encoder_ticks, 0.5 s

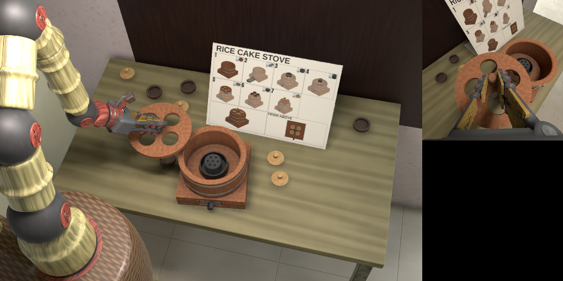R joints -28 18 35 124 -121 40 -5, 496 77 1017, 59 -31 -75, -46 -89 0, 21. Torso joints 388. Base. Camera -135 -641 2368, 41 34 -85, 53 -84 -8
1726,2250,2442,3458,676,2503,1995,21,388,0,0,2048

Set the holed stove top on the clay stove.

1942,2230,2501,3439,484,2516,2022,11,389,0,0,2048
